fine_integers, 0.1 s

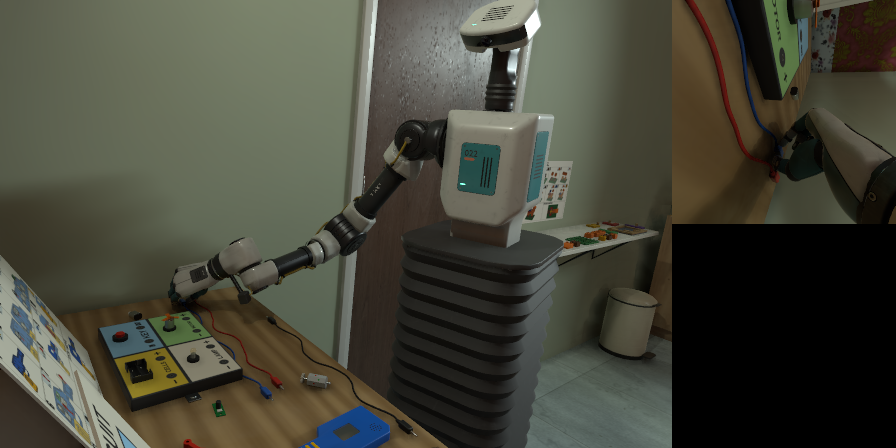R 415 -605 13, -19 -68 -71, 96 -27 0, 7, tips 15 31 124, 15 63 125, 6 44 74, -10 40 66, -22 39 60. Base. Camera 1079 367 501, -78 -58 -22, -61 79 7
41513,-60546,1273,20231,15316,-8349,700,1464,3116,12407,1522,6255,12547,618,4378,7441,-968,4046,6604,-2156,3896,5953,0,0,0

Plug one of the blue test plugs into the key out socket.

41524,-60536,1190,20232,15318,-8353,152,1464,3506,12406,1526,5765,12544,611,4370,7442,-969,4049,6611,-2055,3896,5876,-6,11,3
